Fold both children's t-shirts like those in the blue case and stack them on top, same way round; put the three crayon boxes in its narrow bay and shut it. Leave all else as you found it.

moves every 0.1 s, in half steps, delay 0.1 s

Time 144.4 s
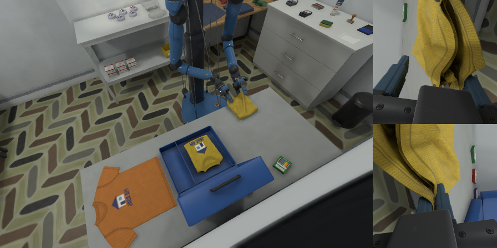C556 R563757462553546428519412457010e459712530 L587757475524540411482591536082e567709603

L501492496511502505500
L499496497
hold
L500498500
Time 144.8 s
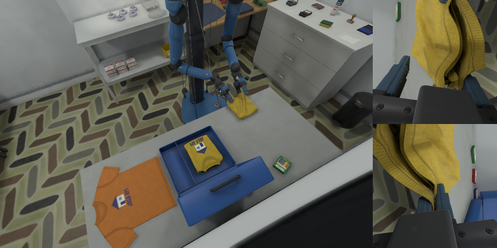C556 R563757462553546428519412457010e459712530 L587755474521546414480588542082e566710602

hold
hold
hold
hold
hold
hold
hold
L500500500
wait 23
L499502502500500500473
L499504502500500500460
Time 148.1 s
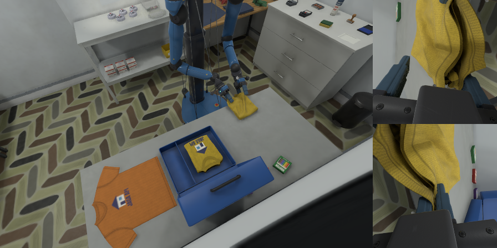C556 R563757462553546428519412457010e459712530 L587755474521546414480588542082e566710602

L499504502500500500460
L499504502500500500460
L499504502
L500504500500500500460
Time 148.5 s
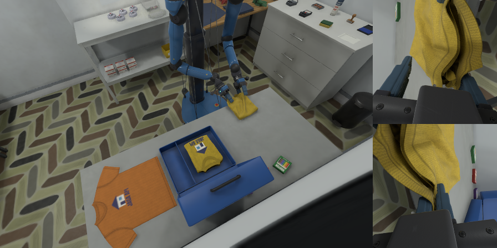C556 R563757462553546428519412457010e459712530 L587756474522546414480588542068e566710602

L500502500500500500460
hold
L500500500500500500490
L500500500500500500493
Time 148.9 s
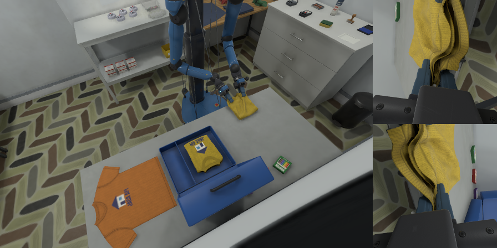C556 R563757462553546428519412457010e459712530 L587757474521546414480588542014e566710602

L500500500500500500493
L500500500500500500493
hold
L500500500500500500494
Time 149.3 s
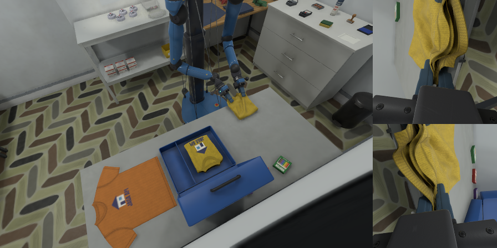C556 R563757462553546428519412457010e459712530 L587757474521546414480588542011e566710602

L500500500500500500494
L500498500500500500495
hold
hold
hold
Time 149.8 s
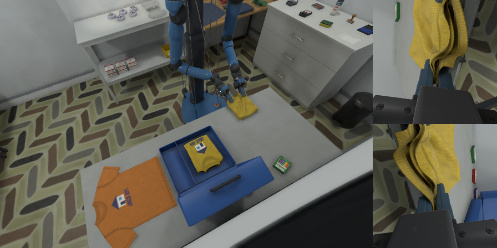C556 R563757462553546428519412457010e459712530 L587757474521546414480588542011e566710602

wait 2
R501490498503500502500 L503490499503498502500
R502478497508498506500 L504478498509498504500
R502464494513498506500 L503466495513500506500
R502456494516500508500 L502458494516500508500
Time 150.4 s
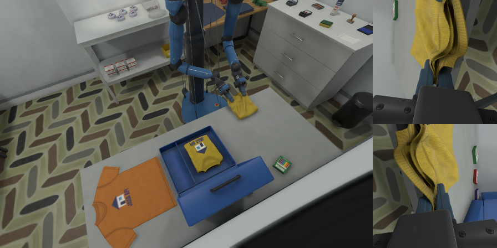C556 R564752461552552432522415452010e460712531 L588752474521551417477585547011e566710601

R504454493518500510500 L503452492519498508500
R504454493519498511500 L503452492519498508500
R504452493519498511500 L504452493519500508500
R502452497518498510500 L503452495519500511500
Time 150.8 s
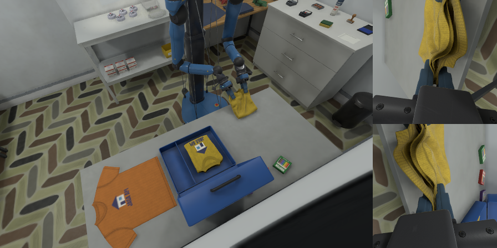C556 R564743460548563439528423443010e463712530 L588743473518562424472577557011e566711597

R499450502517498507500 L499450502518498510500
R496448507517498507500 L496448509517498507500
R494446513516498508500 L494446513517498507500
R494446513516500508500 L493448514516498508500
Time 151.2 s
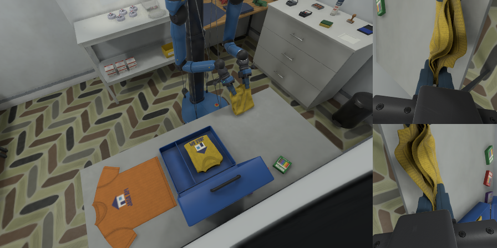C556 R564732461545573449534433434010e469713528 L588732474514573433467567566011e567712589

R493448514516500508500 L493448514516498508500
R492448516516498508500 L494448515516500508500
R487452523513500506500 L489452524514500507500
R483456532511500505500 L482458534511500505500
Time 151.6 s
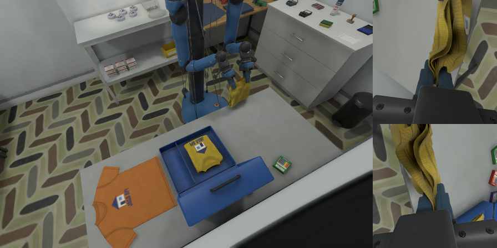C556 R562720464541581458538443427010e477713523 L586720477510581442463557573011e568713580

R477460540508500506500 L479462541509500504500
R477464545507500504500 L477464545508500503500
R480472537507500504500 L481472538508500503500
R486480524 L488480525
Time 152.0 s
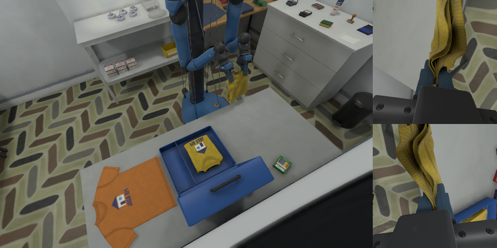C556 R557712473538584463540448424010e479713522 L581712486508584447461552576011e569713578

R495490511 L495490511503500502500
R499498504503500499500
R500500500
hold
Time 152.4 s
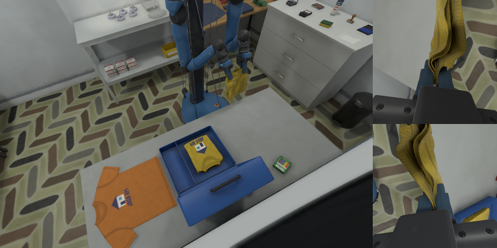C556 R556710475538585464540450423010e480713522 L580710488507585448460550577011e569713578

R500498500 L499498502
R500488500e501490498 L499488502e500490500
R500474500e500474500 L500474500e500474500
R500460500e503462499 L501460498e501462498
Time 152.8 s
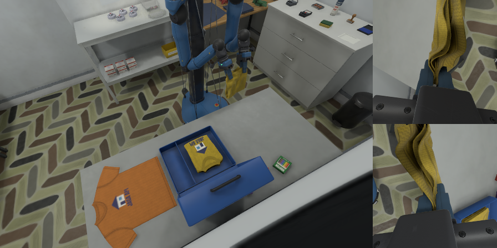C556 R556708475538585464540450423010e480712522 L580708489507585448460550577011e569713578

R499452502e504458498 L500452500e501458496
R499452502e504458498 L499452502e501458496
R500462500e500460500 L500460500e499460502
R500476500e493466503 L500476500e499464509
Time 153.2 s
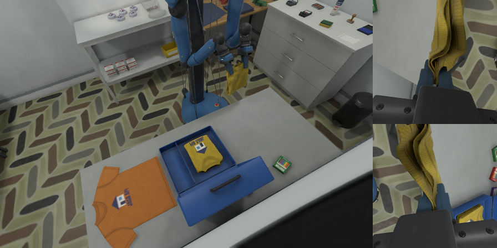C556 R556697475538585464540450423010e481701522 L580697488507585448460550577011e569701577

L500492500
hold
hold
hold
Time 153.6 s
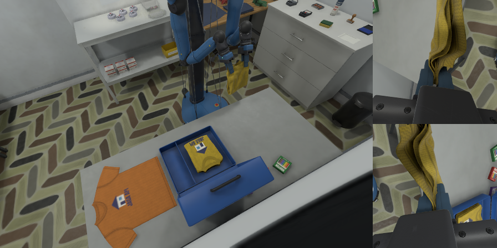C556 R556696476538585464540450423010e480699522 L580696488507585448460550577011e569699578

hold
hold
B502496500
B505490499
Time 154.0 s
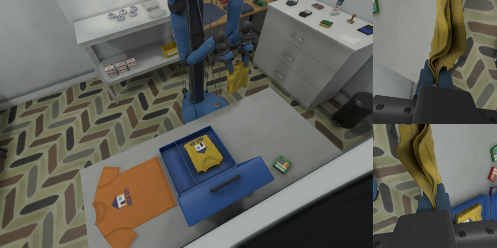C556 R556696475538585464540450423010e480699522 L580696488507585448460550577011e569699578

B509482499
B514474498
B518467498
B521461497
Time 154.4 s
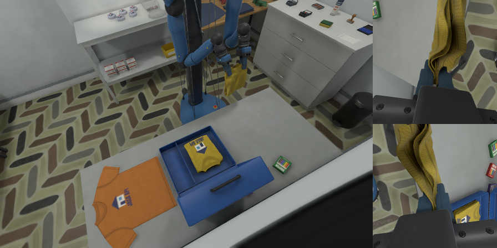C556 R550696467538585464540450423010e475699516 L575696480506585448461550577011e564699571

B523456497
B525452497
B528448497
B530444496
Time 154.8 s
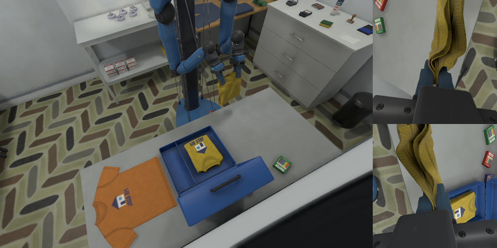C556 R537696447537585464539450423010e463699498 L561696460506585448461550578011e553699552

B531441496
R498500496 B532440496
B532439496
B532439496
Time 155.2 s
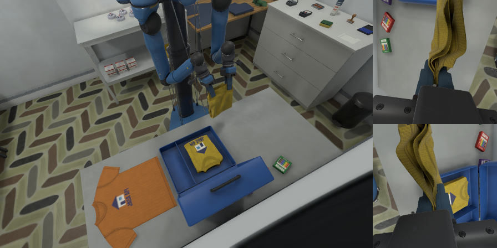C556 R519696422537585463538450422010e446699474 L544696434505585448462550578011e537699527

B531440496
B531442496
B529445496
B527449496
